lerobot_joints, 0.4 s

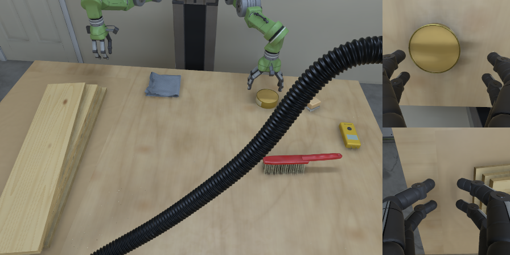R joints 19 15 78 21 119 150 100, 560 -359 1016, 0 0 -100, 100 0 0, 31, tips 19 -23 147, 18 23 146, -18 23 147, -18 -23 147. L joints 18 38 45 19 45 -126 117, 634 381 951, 0 0 -100, 1 -100 0, 117, tips 18 67 147, 18 -66 146, -18 -66 146, -18 67 147. Torso joints 714. Camera 1725 173 1784, -69 -8 -72, -11 99 0
{"right_j1.pos": 19.0, "right_j2.pos": 14.5, "right_j3.pos": 77.9, "right_j4.pos": 21.2, "right_j5.pos": 118.9, "right_j6.pos": 149.6, "right_j7.pos": 100.0, "right_grip.pos": 24, "right_thumb_x.pos": 18.6, "right_thumb_y.pos": -23.2, "right_thumb_z.pos": 146.6, "right_index_x.pos": 18.4, "right_index_y.pos": 23.3, "right_index_z.pos": 146.4, "right_middle_x.pos": -18.4, "right_middle_y.pos": 22.7, "right_middle_z.pos": 146.9, "right_ring_x.pos": -18.4, "right_ring_y.pos": -23.0, "right_ring_z.pos": 146.7, "left_j1.pos": 18.5, "left_j2.pos": 37.7, "left_j3.pos": 44.9, "left_j4.pos": 18.6, "left_j5.pos": 44.7, "left_j6.pos": -126.2, "left_j7.pos": 116.7, "left_grip.pos": 93, "left_thumb_x.pos": 18.3, "left_thumb_y.pos": 66.7, "left_thumb_z.pos": 146.6, "left_index_x.pos": 18.4, "left_index_y.pos": -66.3, "left_index_z.pos": 146.3, "left_middle_x.pos": -18.4, "left_middle_y.pos": -66.3, "left_middle_z.pos": 146.4, "left_ring_x.pos": -18.4, "left_ring_y.pos": 66.9, "left_ring_z.pos": 146.7, "t1.pos": 713.6}

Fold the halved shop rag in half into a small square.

{"right_j1.pos": 19.0, "right_j2.pos": 14.5, "right_j3.pos": 77.9, "right_j4.pos": 21.2, "right_j5.pos": 118.8, "right_j6.pos": 149.6, "right_j7.pos": 99.9, "right_grip.pos": 24, "right_thumb_x.pos": 18.6, "right_thumb_y.pos": -22.5, "right_thumb_z.pos": 146.6, "right_index_x.pos": 18.4, "right_index_y.pos": 23.5, "right_index_z.pos": 146.3, "right_middle_x.pos": -18.4, "right_middle_y.pos": 22.2, "right_middle_z.pos": 146.9, "right_ring_x.pos": -18.4, "right_ring_y.pos": -22.4, "right_ring_z.pos": 147.0, "left_j1.pos": 20.4, "left_j2.pos": 41.0, "left_j3.pos": 41.3, "left_j4.pos": 18.1, "left_j5.pos": 43.4, "left_j6.pos": -124.4, "left_j7.pos": 113.6, "left_grip.pos": 92, "left_thumb_x.pos": 18.3, "left_thumb_y.pos": 66.1, "left_thumb_z.pos": 146.4, "left_index_x.pos": 18.4, "left_index_y.pos": -67.2, "left_index_z.pos": 146.3, "left_middle_x.pos": -18.4, "left_middle_y.pos": -67.1, "left_middle_z.pos": 146.2, "left_ring_x.pos": -18.4, "left_ring_y.pos": 66.5, "left_ring_z.pos": 146.4, "t1.pos": 713.5}
